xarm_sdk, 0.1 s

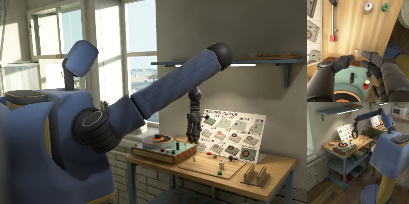R 761 -73 147, -1 -1 -100, -94 -34 2, 18, tips 0 -21 176, 15 19 178, -15 19 178. Base. Camera -401 -1167 623, 61 78 -15, 78 -62 -3
arm.set_servo_cartesian([761.1, -72.6, 146.9, 179.1, -0.1, -69.9])
arm.set_gripper_position(100)
arm.move_thumb(0.0, -21.1, 176.1)
arm.move_index(15.2, 19.4, 178.2)
arm.move_middle(-15.2, 19.4, 177.9)
base.move(0.0, 0.0, 0.0)

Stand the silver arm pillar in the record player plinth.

arm.set_servo_cartesian([773.6, -136.0, 146.9, 179.5, -0.2, -70.0])
arm.set_gripper_position(101)
arm.move_thumb(0.0, -21.2, 176.1)
arm.move_index(15.2, 19.9, 178.0)
arm.move_middle(-15.2, 20.1, 177.9)
base.move(0.0, 0.1, 0.0)
